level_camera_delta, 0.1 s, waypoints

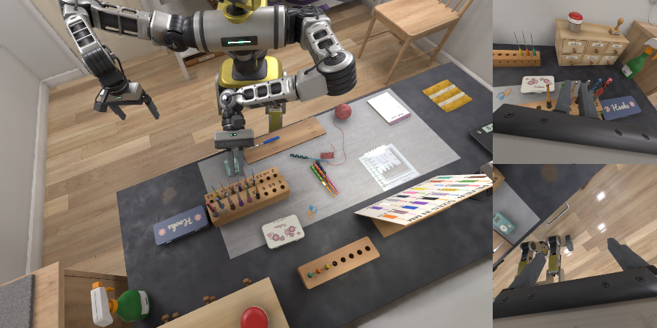R -419 582 525, 0 100 0, -100 0 6, 110. L -88 610 308, 3 45 -89, -100 0 -3, 14. Base. Camera 835, -9 87 48, 99 10 0

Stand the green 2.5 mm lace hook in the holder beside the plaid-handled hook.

R501500500500500500500 L530500479496506500500 B500501500
